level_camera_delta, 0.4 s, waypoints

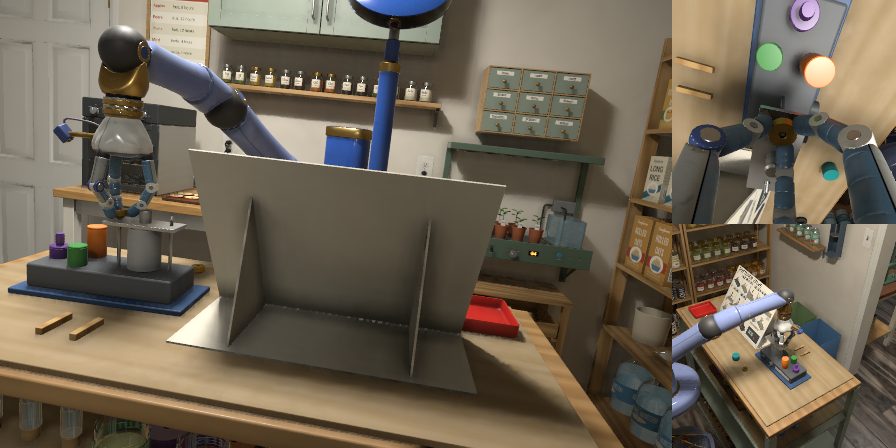R -343 156 774, 0 100 1, 38 0 93, 20, tips 0 -20 147, 17 8 146, -14 9 145. Base. Camera 313, 2 18 98, 99 -11 0

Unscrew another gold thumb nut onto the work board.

R501499499500499500499t500499500i501500500m500501500 B500500500
